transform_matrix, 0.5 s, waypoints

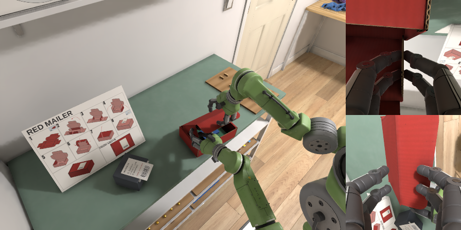R 540 -20 1015, 36 -6 -93, -92 13 -37, 44, tips 19 -30 147, 18 30 146, -18 30 147, -18 -30 146. L 581 71 922, 96 -9 -28, 8 100 -4, 0, tips 18 5 145, 18 -8 146, -18 -7 146, -18 6 146. Base. Camera 161 537 1703, 53 -43 -73, -63 -77 0
right matrix: -0.138 -0.921 0.365 0.540 -0.990 0.126 -0.058 -0.020 0.007 -0.369 -0.929 1.015; gripper: 0.044; thumb: 0.019 -0.030 0.147; index: 0.018 0.030 0.146; middle: -0.018 0.030 0.147; ring: -0.018 -0.030 0.146
left matrix: -0.281 0.082 0.956 0.581 -0.013 0.996 -0.090 0.071 -0.960 -0.038 -0.278 0.922; gripper: 0.000; thumb: 0.018 0.005 0.145; index: 0.018 -0.008 0.146; middle: -0.018 -0.007 0.146; ring: -0.018 0.006 0.146
base: 0.000 0.000 0.000

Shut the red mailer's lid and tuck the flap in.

right matrix: -0.130 -0.921 0.367 0.540 -0.991 0.119 -0.053 -0.021 0.005 -0.371 -0.929 1.006; middle: -0.018 0.030 0.146
left matrix: -0.278 0.082 0.957 0.581 -0.016 0.996 -0.090 0.071 -0.961 -0.040 -0.275 0.922; thumb: 0.018 -0.015 0.133; index: 0.018 0.019 0.131; middle: -0.018 0.024 0.126; ring: -0.018 -0.022 0.128
